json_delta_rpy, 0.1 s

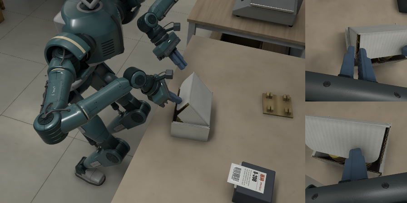R 469 -177 152, 61 43 -67, 58 -81 1, 0. L 436 -39 200, 73 -7 -68, -12 -99 -3, 9. Base. Camera 688 -973 1001, -26 64 -72, 92 38 1

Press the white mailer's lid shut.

{"right": {"position": {"x": -0.5, "y": 0.0, "z": -4.8}}, "left": {"position": {"x": 14.2, "y": -8.4, "z": -0.3}, "rotation": {"roll": 0.2, "pitch": 2.6, "yaw": -2.6}, "grip": 0.07}}
